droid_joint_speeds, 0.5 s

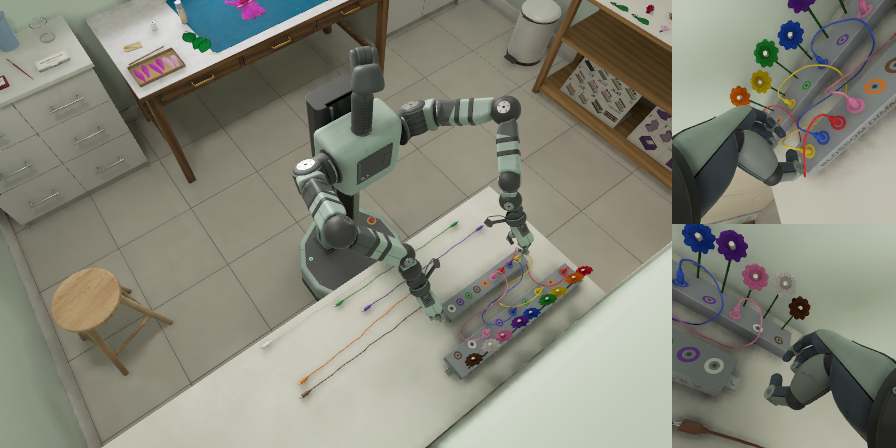R joints 116 18 43 99 35 23 3, 598 -92 110, 13 24 -96, 98 -20 8, 12, tips 14 22 90, 14 57 91, 5 37 62, -9 34 55. L joints 123 39 39 98 41 11 -34, 581 274 123, -2 6 -100, -100 -4 2, 12, tips 14 -22 91, 15 -57 91, 5 -37 63, -9 -34 55. Torso joints 683. Base. Camera 860 -624 1570, -43 27 -86, 57 82 -3

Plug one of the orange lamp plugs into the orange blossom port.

[0.08, 0.11, -0.38, -0.16, -0.06, -0.16, -0.61, 0.84, 0.000, 0.000, 0.000, 0.000, 0.000, 0.000, 0.000, 0.000, 0.000, 0.000, 0.000, 0.000, -0.06, -0.59, 0.07, -0.15, 0.40, 0.05, 0.33, 0.85, 0.000, 0.000, 0.000, 0.000, 0.000, 0.000, 0.000, 0.000, 0.000, 0.000, 0.000, 0.000, -0.002, 0.000, 0.000, 0.000]
